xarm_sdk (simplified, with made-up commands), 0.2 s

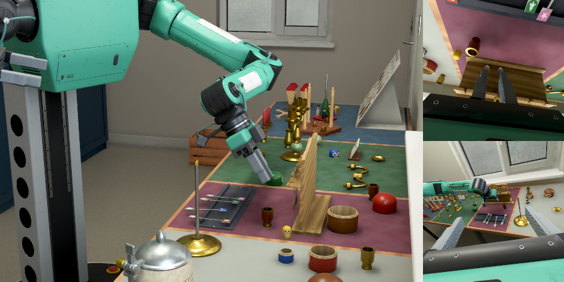R 369 -326 364, 62 76 -23, 75 -65 -12, 110. L 653 71 102, 49 20 -85, -40 92 -2, 21. Camera 1446 -1033 566, -63 73 -27, 76 65 -1
right.set_servo_cartesian([369.0, -326.4, 364.2, -151.3, -75.1, 21.3])
right.set_gripper_position(850)
left.set_servo_cartesian([653.0, 71.3, 102.0, -178.5, 32.1, -155.4])
left.set_gripper_position(161)

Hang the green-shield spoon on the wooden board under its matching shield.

right.set_servo_cartesian([369.2, -326.4, 364.1, -151.4, -75.1, 21.4])
left.set_servo_cartesian([635.0, 69.4, 94.0, -178.1, 22.5, -155.3])
